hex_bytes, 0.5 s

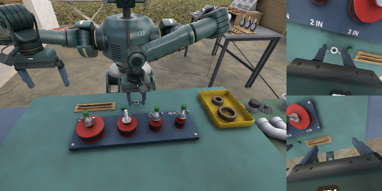R -332 302 418, 0 100 0, -100 0 -9, 110. L -26 431 463, 0 100 0, -99 0 -10, 48. Base. Camera 473, 0 65 76, 100 -1 0

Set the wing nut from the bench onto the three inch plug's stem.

800800800800800800000A308C03A17F57FD711A69800800800
